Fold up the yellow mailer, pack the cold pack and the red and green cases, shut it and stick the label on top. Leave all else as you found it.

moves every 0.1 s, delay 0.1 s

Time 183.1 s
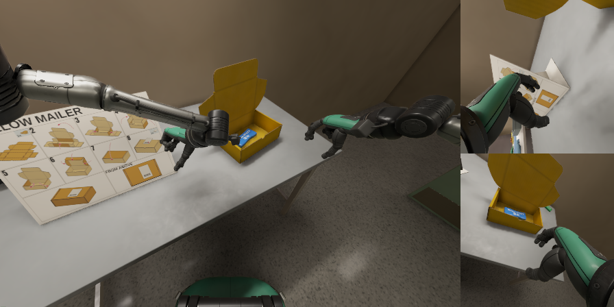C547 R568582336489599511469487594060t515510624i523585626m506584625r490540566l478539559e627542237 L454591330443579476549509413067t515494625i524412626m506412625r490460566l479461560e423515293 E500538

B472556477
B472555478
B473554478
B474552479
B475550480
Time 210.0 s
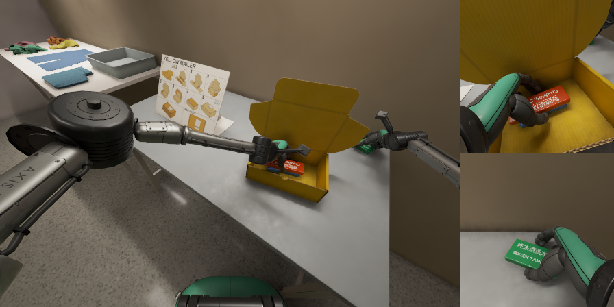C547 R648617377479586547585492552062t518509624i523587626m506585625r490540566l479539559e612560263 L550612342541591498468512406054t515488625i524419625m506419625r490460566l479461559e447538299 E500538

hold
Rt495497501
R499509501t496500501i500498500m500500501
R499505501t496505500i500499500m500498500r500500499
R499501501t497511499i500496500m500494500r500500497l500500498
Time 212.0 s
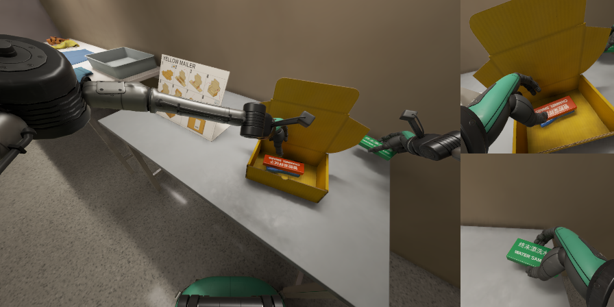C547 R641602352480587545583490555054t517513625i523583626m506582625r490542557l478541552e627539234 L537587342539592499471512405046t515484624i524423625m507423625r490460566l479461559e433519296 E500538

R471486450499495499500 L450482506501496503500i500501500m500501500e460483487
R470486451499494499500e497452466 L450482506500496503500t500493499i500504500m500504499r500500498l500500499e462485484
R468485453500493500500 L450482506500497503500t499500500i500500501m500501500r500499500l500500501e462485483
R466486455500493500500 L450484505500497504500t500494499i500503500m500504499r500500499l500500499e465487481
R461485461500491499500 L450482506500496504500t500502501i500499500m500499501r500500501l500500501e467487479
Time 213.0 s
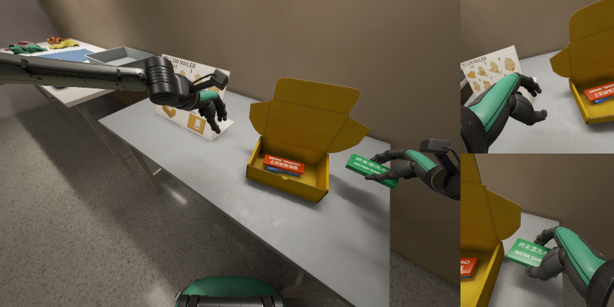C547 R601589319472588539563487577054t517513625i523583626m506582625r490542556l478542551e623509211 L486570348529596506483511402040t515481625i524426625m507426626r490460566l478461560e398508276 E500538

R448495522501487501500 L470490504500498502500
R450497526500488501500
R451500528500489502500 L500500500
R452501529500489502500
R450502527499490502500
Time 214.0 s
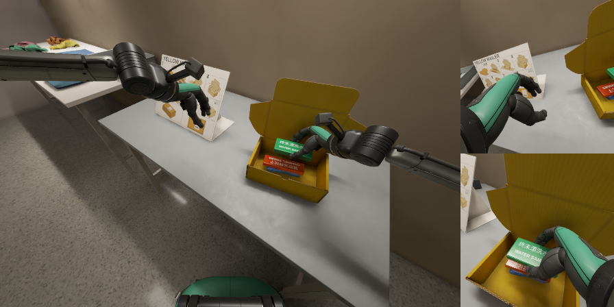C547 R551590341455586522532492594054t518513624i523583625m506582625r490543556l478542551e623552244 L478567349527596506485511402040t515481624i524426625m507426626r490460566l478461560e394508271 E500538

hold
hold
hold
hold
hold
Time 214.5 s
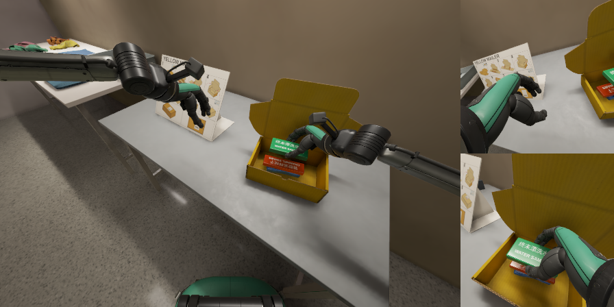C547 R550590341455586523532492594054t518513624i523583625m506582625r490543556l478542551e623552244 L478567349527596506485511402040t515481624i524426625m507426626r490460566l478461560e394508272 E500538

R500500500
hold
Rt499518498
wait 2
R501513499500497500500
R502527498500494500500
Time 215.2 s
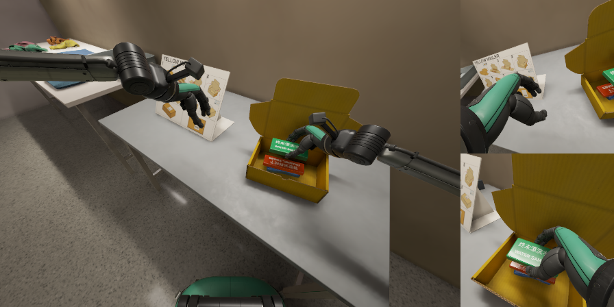C547 R550591341455586523532492594054t517513625i523583625m506582625r490543556l478542551e623552244 L478567349527596506485511402040t515481624i524426625m507426626r490460566l478461560e394508272 E500538

R502533498500495500500
R501527499
R499522499
R500517500
R500509500
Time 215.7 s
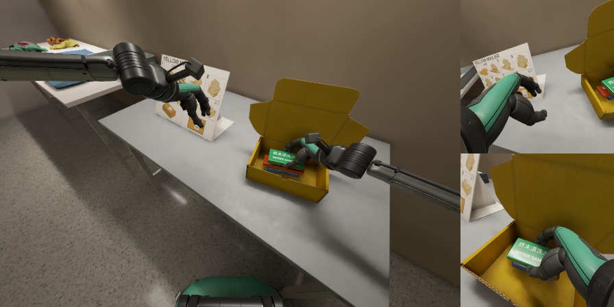C547 R551605341454586520527492596054t517513625i523583625m506582625r490543556l478542551e622556243 L478567349527596506485511402040t515481624i524426625m507426626r490460566l478461560e394508272 E500538

Rt502518497
hold
hold
hold
hold
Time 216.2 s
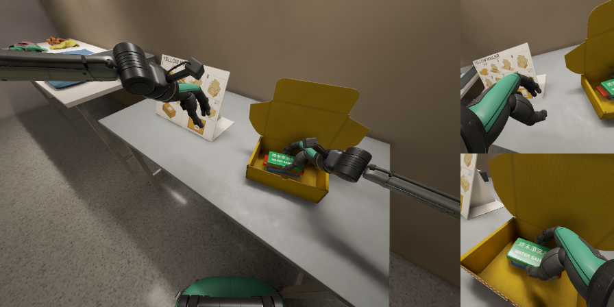C547 R551606341454586520527492596054t518513625i523583625m506582625r490543556l478542551e622556243 L478567349527596506485511402040t515481624i524426625m507426626r490460566l478461560e394508272 E500538

hold
R499499499
hold
R500499500
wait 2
R500501499
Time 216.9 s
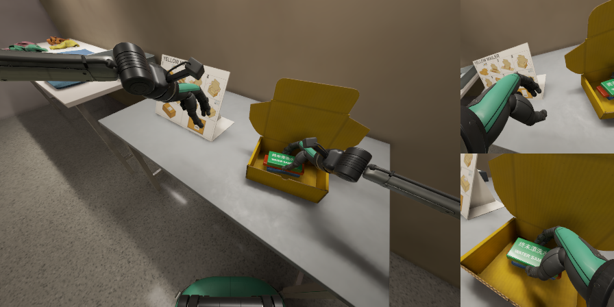C547 R551606341454586520527492596054t518513625i523583625m506582625r490543556l478542551e622556243 L478567349527596506485511402040t515481624i524426625m507426626r490460566l478461560e394508272 E500538

R500504499
R500505500
R500505500
R500505500
R499505499t500518498e500499502
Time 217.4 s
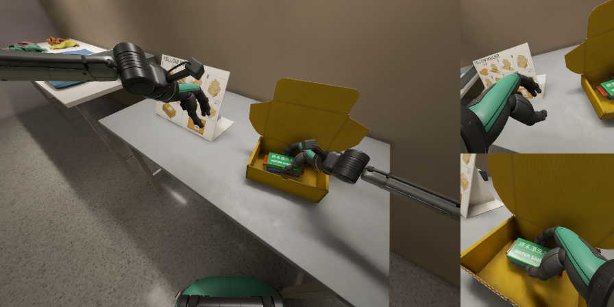C547 R551608341454586520527492596054t518513625i523583625m506582625r490543556l478542551e622557243 L478567349527596506485511402040t515481624i524426625m507426626r490460566l478461560e394508272 E500538

R500499500e500500500
hold
R500499500
hold
hold
hold
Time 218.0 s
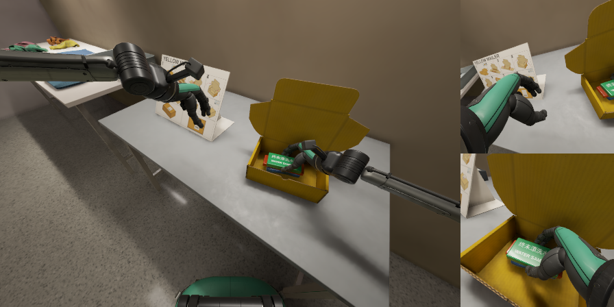C547 R551608341454586520527492596054t518513625i523583625m506582625r490543556l478542551e622557243 L478567349527596506485511402040t515481624i524426625m507426626r490460566l478461560e394508272 E500538

Rt499516498i500493500m500492499 L500500501
Rt499507499i500497500m500496500 L499500502
Rt500499500i500501500m500501500 L499500502
hold
Rt500499500i500502500m500502500 L500500500
Rt500498500i500502500m500502500
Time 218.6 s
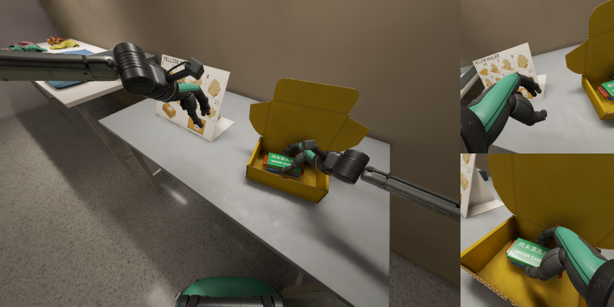C547 R551608341454586520527492596058t518511625i523585625m506584625r490543556l478542551e622557243 L478568350527596506485511402040t515481624i524426625m507426626r490460566l478461560e394508272 E500538

Rt500496500i500504500m500504500
Rt499494500i500504500m500504500r500498503l500498504
Rt498496500r500497504l500499503
Ri501500500m500501500r500499505l501498506 Le497508501
Rr500499503l500500503 Le495521504
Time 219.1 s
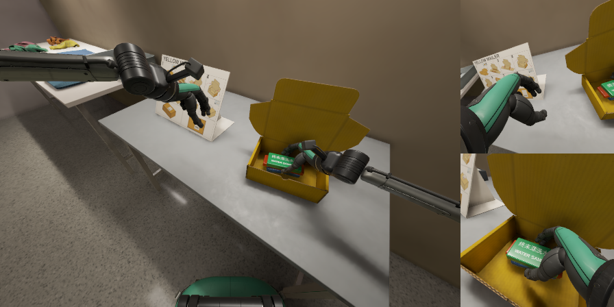C547 R551608341454586520527492596067t516506625i523589625m506588625r490541560l478540554e622557243 L478568350527596506485511402040t515481624i524426625m507426626r490460566l478461560e393509272 E500538

Rl500500503 Le492530504
Rt499500500r500500502l500500502e500502500 L499500500e493533504
R499500500r500500502 Le494533503
Le497530503
Rr500500502l501500501 L499500500e497532502
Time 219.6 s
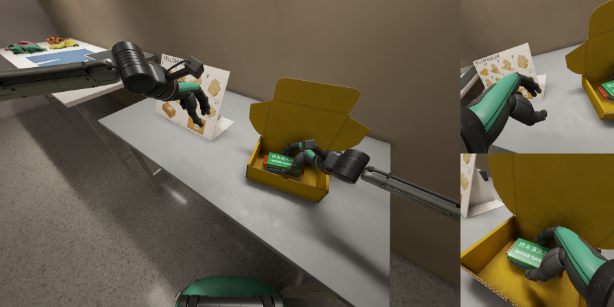C547 R551608341454586520527492596067t515506625i524588625m506588625r490541563l478540558e622557243 L478568350527596506485510402040t515481624i524426625m507426626r490460566l478461560e391525274 E500538

Rr500500502 Le499532502
Rr500500502 Le501532502
Rr500500502l500499501 Le503532502
Le505533502
L500499500e507533502
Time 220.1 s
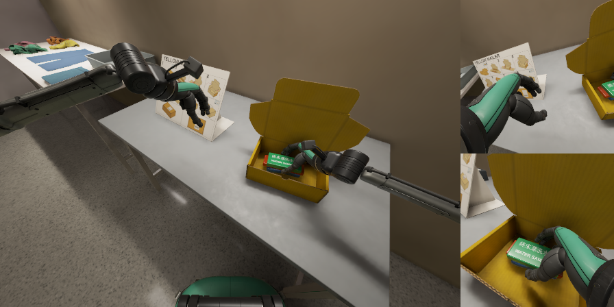C547 R551608341454586520527492596067t515506625i524588625m506588625r490540566l479539559e622557243 L478568350527596506484510402040t515481624i524426625m507426626r490460566l478461560e392541275 E500538

Le509533501
L500500500500500499500e512534501
Le515535501
L499501500500499500500e518536501
Le522536501
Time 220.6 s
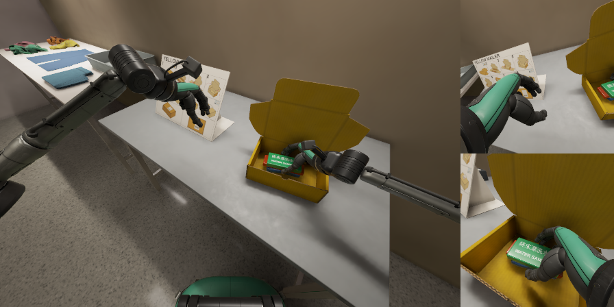C547 R551608341454586520527492596067t515506625i524588625m506588625r490540566l478539559e622557243 L478568350527596506485511402040t515481624i524426625m507426626r490460566l478461560e398558276 E500538

L499500500e520529500
Le512516500
L500499499500500500500
hold
hold
R500485499t500498500i500501500m500502500 L500500500
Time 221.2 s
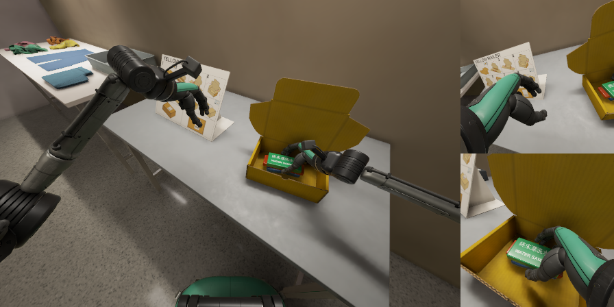C547 R551608341454586520527492596067t515506625i524588625m506588625r490540566l478539559e622557243 L478567350527596506485511402040t515481624i524426625m507426626r490460566l478461560e403566276 E500538

R500469498t500501500i500497500m500497500
R500459497t500507500i500491500m500491500
R499460494t500510500i500488500m500488500
R499462485t500510500i500488500m500488500
R500463477t500510500i500495500m500495500
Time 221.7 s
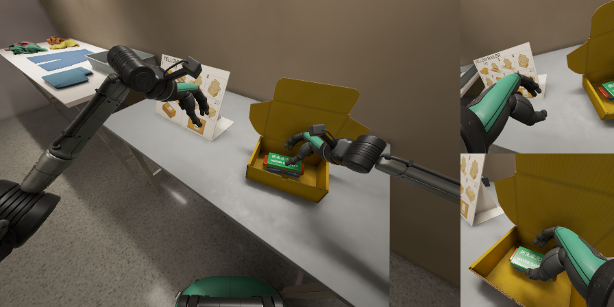C547 R551592339454586521527492596051t515512625i524579625m506579625r490540566l478539559e624549241 L478568350527596506485511402040t515481624i524426625m507426626r490460566l478461560e403566276 E500538

R500464471t500508500i500495500m500495500
R500467472t500503500i500496500m500496500
R500479481t500503500
Rt500504499i499497500r500500499
Rt500502499i499500500r499500500
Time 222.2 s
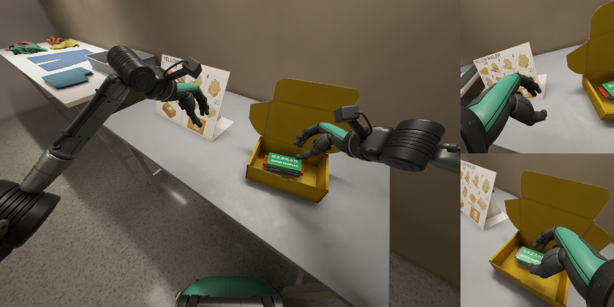C547 R551578327454586521527491596036t515521625i524571625m506571625r490540566l478539559e628536234 L478567350527596506485511402040t515481624i524426625m507426626r490460566l478461560e403566276 E500538

Rt500501500r499500500
Ri500501500r500500501
hold
B500500496
B500501485
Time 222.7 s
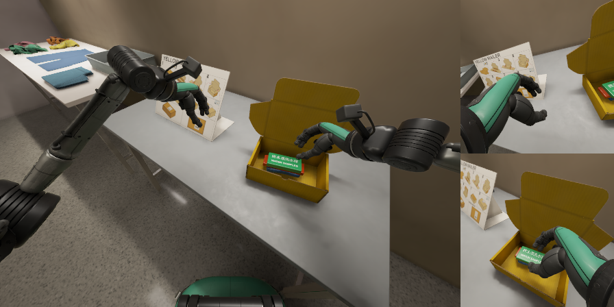C547 R551578327454586520527492596034t515522625i523571625m506571625r490540566l478539559e628536233 L478568350527596506485511402040t515481624i524426625m507426626r490460566l478461560e404566276 E500538

B499503469
B498505452
B498506439
B498506431
B498506427
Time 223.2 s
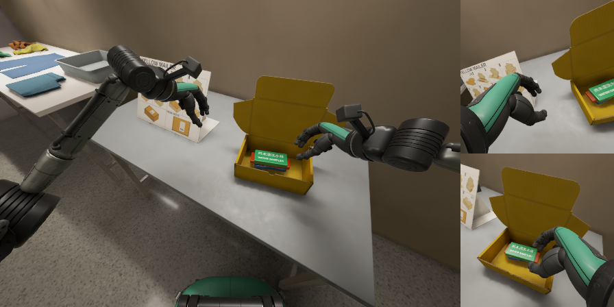C547 R551578327454586520527492596034t515522625i523571625m506571625r490540567l478539559e628536230 L478568350527596506485511402040t515481624i524426625m507426626r490460566l478461560e405566278 E500538

B498506427
B499506432
B499505442
R499499500 B499504455
B499503471
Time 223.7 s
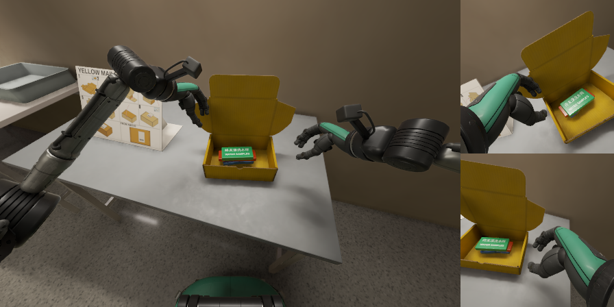C547 R551578327454586520527492596034t515522625i523571625m506571625r490540567l478539559e628536232 L478568350527596506485511402040t515481624i524426625m507426626r490460566l478461560e404566277 E500538

hold
hold
hold
R500500500
hold
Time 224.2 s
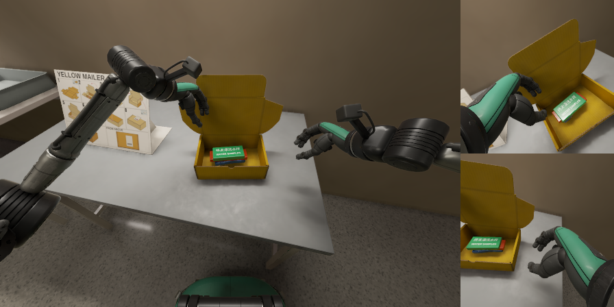C547 R551578327454586520527492596034t515522625i523571625m506571625r490540567l478539559e628536234 L478568350527596506485511402040t515481624i524426625m507426626r490460566l478461560e403566276 E500538

hold
R502493522500498501500 L507478503499498501500t500497500i500503500m500503500
R506486545499496503500 L515457506497496503500t500495499i500502500m500503499l500500499
R510482558498493506500 L520445510496495505500t500498500m500502500l501500500
R511482557497492508500 L519448514496494506500t500495499i500502500m500503499l501500499
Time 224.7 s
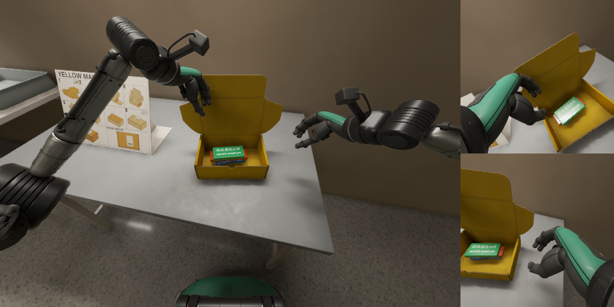C547 R552573342449585516522495597034t515522625i523571625m506571625r490540567l478539559e625547243 L482554352523597504489507401034t515477624i524428625m507428625r490460566l478461559e412558285 E500538

R507481556497490510500 L517450521497493507500t500491498i500505499m500505499r500500497l500500498
R503480556497489511500 L516456528497492508500t500501500i500501500m499500500r499500500l500500501
R498481557498488510500 L517472539497494510500m500498501r500500501l500500501
R494484554499488508500 L517488545497496511500m500497501e543457513
R494491535 L511498533e526471506
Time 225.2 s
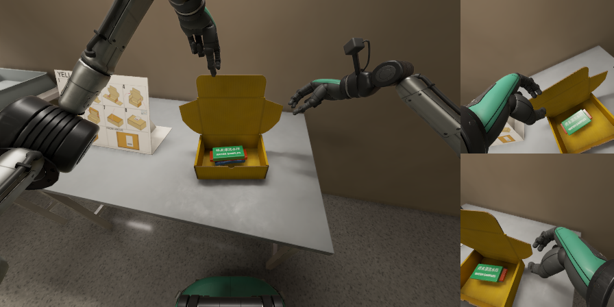C547 R553564369434575500502502600034t515522625i523571625m506571625r490540567l478539559e609557268 L490536368508600499499499400033t515477624i524429625m506429625r490460566l479461560e433535297 E500538

R497496514500498501500 L503500514
hold
L499499498501500500500
L500500500
hold
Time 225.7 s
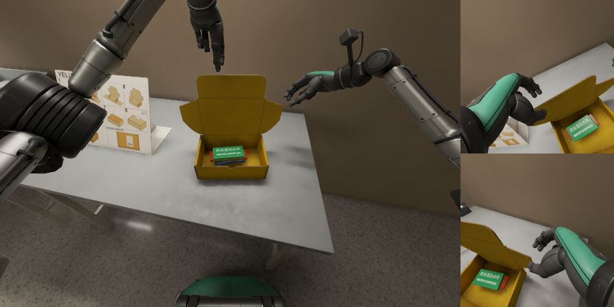C547 R552563373433574499500502600034t515522625i523571625m506571625r490540567l478539559e606556272 L491536372505600500500500400034t515478624i524429625m506429626r490460566l479461560e435532298 E500538

hold
hold
L500506499t500495500i500504500m500505500
L500513500i500505500
L500517501m500506500
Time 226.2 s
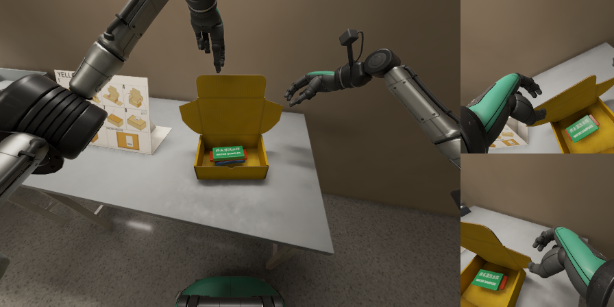C547 R552563373433574499501502600034t515522625i523571625m506571625r490540567l478539559e606556272 L491539372505600500500500400028t515475624i524432625m506432626r490460566l479461560e435534297 E500538

L500516501t500496500i500504500
L501516500t500498500i500501500m500502499
L501515500t501489498i499506499m500506498r500500498l500500498
L501516500t500501500i500501500m500501500r499500500l500500499
L500514500t500492498i499505499m500504499r500500499l500500499
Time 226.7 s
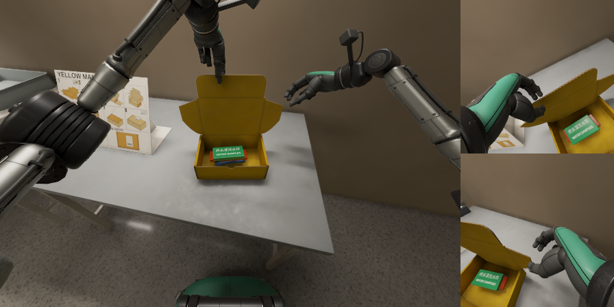C547 R552563373433574499501502600034t515522625i523571625m506571625r490540567l478539559e606556272 L491547373505600500500500400014t516467623i523438625m506438624r490460565l479461559e433539297 E500538

L500510499t499504501i501498500m500497501r500500501l500500501
hold
Li501497501
L500499500t500499501i500501501m500502501
Lt500496500i500504500m500505500
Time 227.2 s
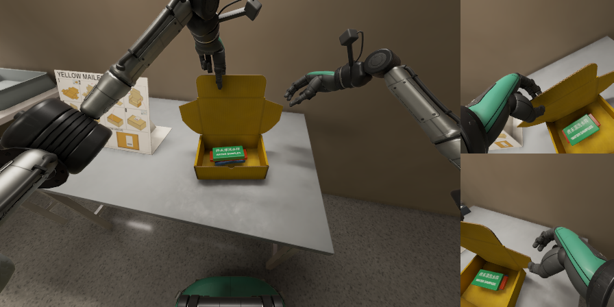C547 R552563373433574499501502600034t515522625i523571625m506571625r490540567l478539559e606556272 L491550372505600500500500400019t515470624i524436626m506436625r490460566l478461560e433541297 E500538

Lt500495500i500505500
Lt500495500i500506500m500506500
Lt500496500i500505500m500505500
Lt500496500i500506500m500505500
Lt500496500i500506500m500506500
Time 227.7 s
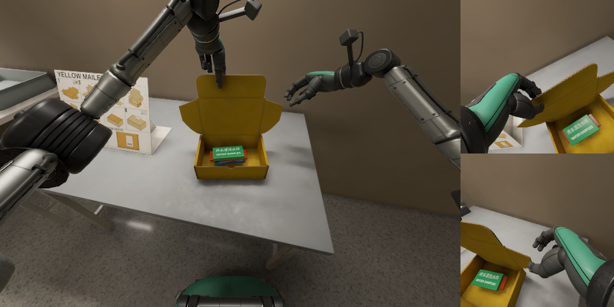C547 R552563373433574499501502600034t515522625i523571625m506571625r490540567l478539559e606556272 L491550372505600500500500400004t515463624i524444626m506444625r490460566l478461560e433541297 E500538

Lt500496500i500506500m500505500
L500500499502500500500t500499500i499503500m500502500
L500500498508500500500t501489496i498505498m499504497r500500499l501500499
L499500496514500500500t502478490i497509495m499508494r500500497l501500497
L499500494518500500500t504471486i497513493m499512492
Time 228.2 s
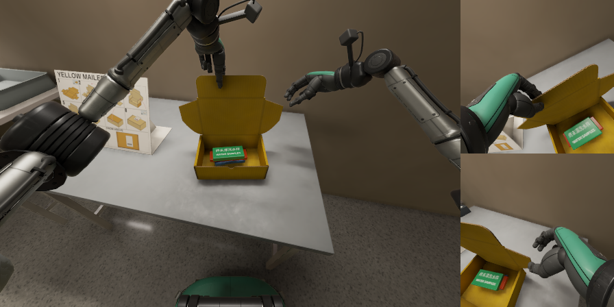C547 R552563373433574499501502600034t515522625i523571625m506571625r490540567l478539559e606556272 L491550372505599510500510400000t515461624i524447626m506447625r490460565l479461559e429544296 E500538

L499500493519500500500t503474488r500500497
L500500493519500500500i496515493m498513493r500500497l501500497
L500500494519500500500i495514494e480512491
L500501492519500500500r500500497
L499502490519500500500t503475488r500500497l500500498
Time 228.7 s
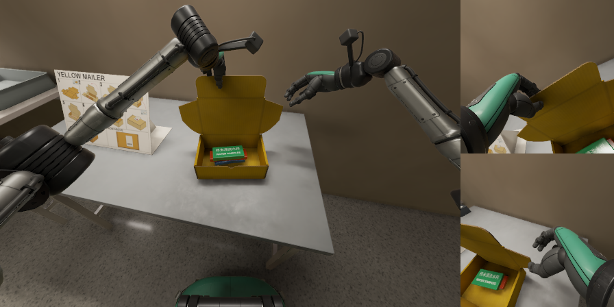C547 R552563372433574499501502600034t515522625i523571625m506571625r490540567l478539559e606556272 L491550370505591542500542409000t515459624i525447626m504447625r490460561l479461555e419551291 E500538

L499504488519500500500
L499505487519500500500
L499507487519500500500i495515493r500499498l500499498
L499509488519499500500
L499514488519499500500
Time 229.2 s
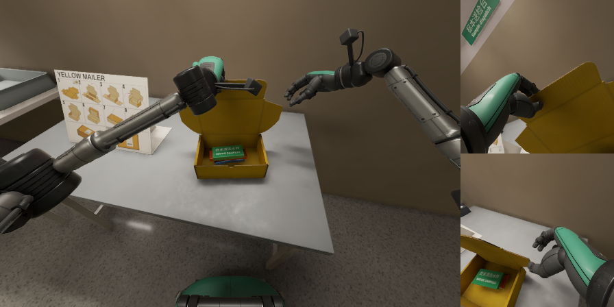C547 R552563373433574499501502600034t515522625i523571625m506571625r490540567l478539559e606556272 L491552364506572569499569428000t514459623i522446626m504447625r491460557l479460552e411560285 E500538

L498519488519499500500t504476489i497517493m501514492r499499499l500499499e488518484
L497524490519500500500
L497529493518500500500
L498531498514499500500t504476489i500516493m496514493r500498499l500499500
L499529502510499500500
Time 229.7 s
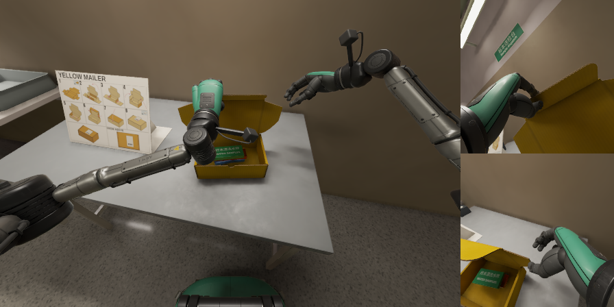C547 R552563373433574499501502600034t515522625i523571625m506571625r490540567l478539559e606556272 L492559359506546589500589454000t515459623i519447626m509447625r490458556l478459551e408569278 E500538

L498523504507499500500
L498519503504499500500t504473487i501514494m498513493
L498515504501499500500
hold
L499511504497500501500
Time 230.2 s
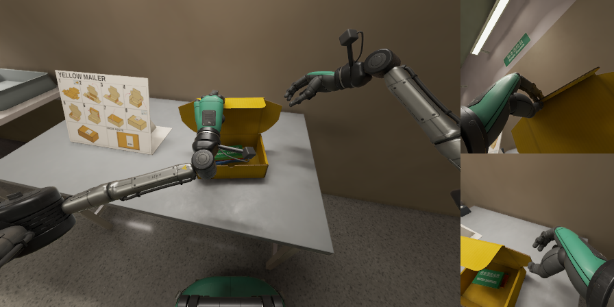C547 R552563373433574499501502600034t515522625i523571625m506571625r490540567l478539559e606556272 L492563359506536593501593464000t516460624i525447626m507445625r490457556l478458551e408572276 E500538

Li495515493
L499509504495500501500t501480491i495512495m499511495
L499505505491500501500t500493498i498504499m500504499
L500500506487500501500t500501500i500499500m500499500e499491506
L500495505485500501500i501499500e499488508
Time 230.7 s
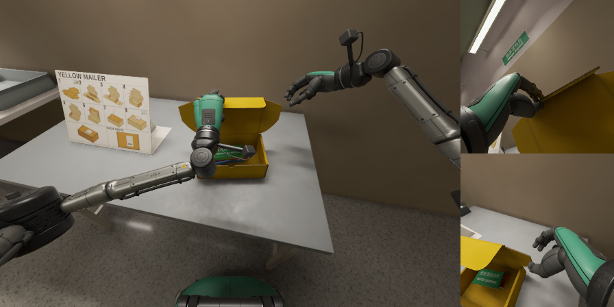C547 R552563373433574499501502600034t515522625i523571625m506571625r490540567l478539559e606556272 L491562359506543590500590457001t516461624i525445626m507445626r490457556l478458551e408571276 E500538

L500492504485500501500t500502500i501499500m499498500
L500490504485500501500i500498499m500497500
L500487502486500500500t500506500i500493499m500494500r500501501l500501501
L500480496486500500500t499511500i501486499m500488500r500501502l500500503
L499472489486500500500t499514500i499481499m500486500r500502506l500501503
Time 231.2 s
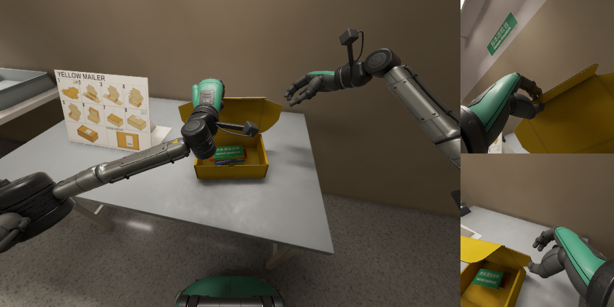C547 R552563373433574499501502600034t515522625i523571625m506571625r490540567l478539559e606556272 L491557359506563578500578437014t516467624i526438625m507438625r490458557l478459552e409565280 E500538

L497467485486501500500i498487499m499491500r500501504l501502506e501479512
L494469486486501499500i498496500r500503504e500479510
L487474493486502495500i499502501r500502503l500500503e494483504
L480480499485504491500r500501503l500500502
L470488504485505489500
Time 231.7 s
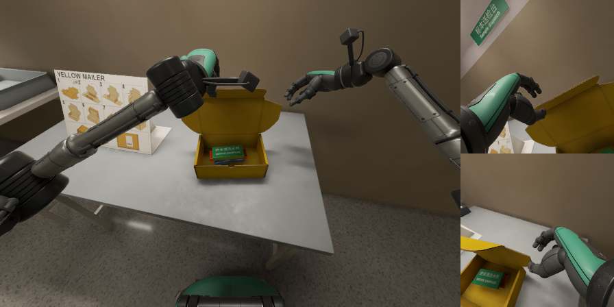C547 R552563372433574499501502600034t515522625i523571625m506571625r490540567l478539559e606556272 L486543354513579560502560420034t515477624i524428625m506429625r490461563l478460558e406556283 E500538

L465494507485505488500
L462501509485505487500r500499502l501500501
L460506510485506487500
L459511512486507487500e474498475
L459515514486506487500
